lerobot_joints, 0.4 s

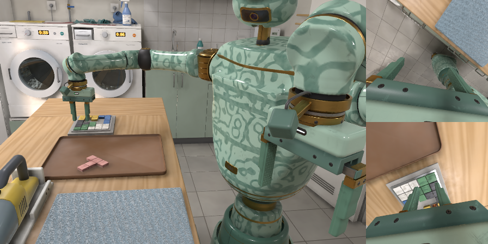R joints 92 69 -83 79 122 -108 -16, 502 -510 63, 0 -1 -100, 86 -51 1, 40. L joints 157 74 -128 110 155 -128 79, 400 405 233, 0 0 -100, 0 -100 0, 110. Torso joints 292. Base. Camera 715 606 469, -49 -80 -36, -86 51 3
{"right_j1.pos": 91.6, "right_j2.pos": 69.4, "right_j3.pos": -83.2, "right_j4.pos": 78.6, "right_j5.pos": 121.7, "right_j6.pos": -108.5, "right_j7.pos": -15.7, "right_grip.pos": 36, "left_j1.pos": 156.6, "left_j2.pos": 73.9, "left_j3.pos": -128.2, "left_j4.pos": 110.1, "left_j5.pos": 154.8, "left_j6.pos": -127.5, "left_j7.pos": 78.6, "left_grip.pos": 100, "t1.pos": 292.0, "forward.pos": 0.0, "left.pos": 0.0, "turn_left.pos": 0.0}

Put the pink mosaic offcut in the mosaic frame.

{"right_j1.pos": 95.5, "right_j2.pos": 60.0, "right_j3.pos": -88.7, "right_j4.pos": 89.6, "right_j5.pos": 122.4, "right_j6.pos": -107.4, "right_j7.pos": 20.1, "right_grip.pos": 36, "left_j1.pos": 156.4, "left_j2.pos": 74.0, "left_j3.pos": -128.1, "left_j4.pos": 110.1, "left_j5.pos": 154.5, "left_j6.pos": -127.3, "left_j7.pos": 78.4, "left_grip.pos": 100, "t1.pos": 293.2, "forward.pos": 0.0, "left.pos": 0.0, "turn_left.pos": 0.0}
